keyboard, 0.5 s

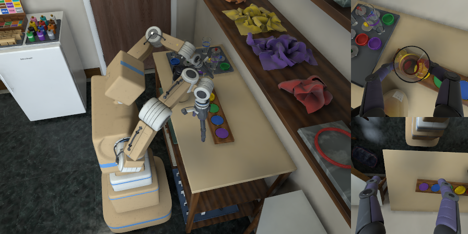R 122 898 690, 0 100 0, -22 0 97, 126, tips 0 -74 146, 0 74 147. L 222 1019 1202, 48 80 36, 59 1 -81, 58, tips 0 42 146, 0 -33 146. Base. Camera 1205, 1 77 64, 100 -2 0

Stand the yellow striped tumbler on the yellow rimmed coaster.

R> s1 L> d20 f20 s45 x15
